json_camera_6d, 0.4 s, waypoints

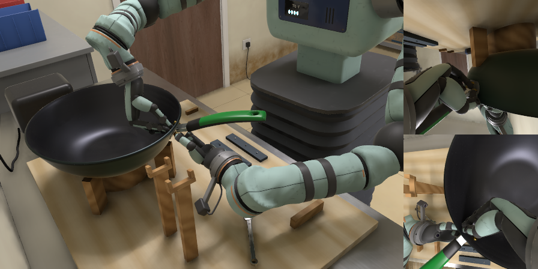R -71 -13 714, 86 51 -4, -45 79 42, 0, tips 11 34 104, 18 39 104, 3 39 104. L -53 -3 718, -80 -61 2, -7 5 -100, 0, tips 14 -30 90, 15 -47 92, 6 -36 62. Base. Camera 1397, -7 -83 -56
{"right": {"position": [-0.071, -0.013, 0.714], "rotation": [-0.245, 0.348, -0.905, -0.448, 0.787, 0.424], "gripper": 0.000, "thumb": [0.011, 0.034, 0.104], "index": [0.018, 0.039, 0.104], "middle": [0.003, 0.039, 0.104]}, "left": {"position": [-0.053, -0.003, 0.718], "rotation": [-0.602, 0.794, 0.087, -0.073, 0.055, -0.996], "gripper": 0.000, "thumb": [0.014, -0.030, 0.090], "index": [0.015, -0.047, 0.092], "middle": [0.006, -0.036, 0.062]}, "base": [0.000, 0.000, 0.000]}

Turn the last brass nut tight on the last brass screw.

{"right": {"position": [-0.069, -0.012, 0.715], "rotation": [-0.243, 0.350, -0.905, -0.449, 0.786, 0.425], "gripper": 0.000, "thumb": [0.013, 0.040, 0.102], "index": [0.017, 0.038, 0.104], "middle": [0.003, 0.040, 0.104]}, "left": {"position": [-0.053, -0.002, 0.720], "rotation": [-0.628, 0.573, -0.527, 0.252, -0.491, -0.834], "gripper": 0.000, "thumb": [0.015, -0.034, 0.088], "index": [0.017, -0.043, 0.090], "middle": [0.006, -0.036, 0.060]}, "base": [0.000, 0.000, 0.000]}
